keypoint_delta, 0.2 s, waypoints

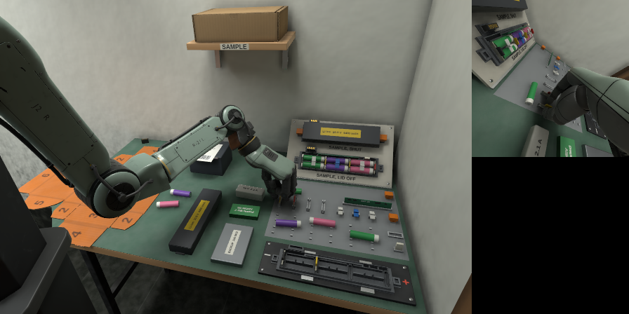R 95 550 693, 6 100 -3, 91 -7 -42, 3, tips 20 40 149, 21 73 150, 8 52 89, -13 48 79. Base. Camera 578, -3 51 86, 100 6 0

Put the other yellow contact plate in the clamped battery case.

R500500500504500498496500502t500506500i500496500m500500500r500500500
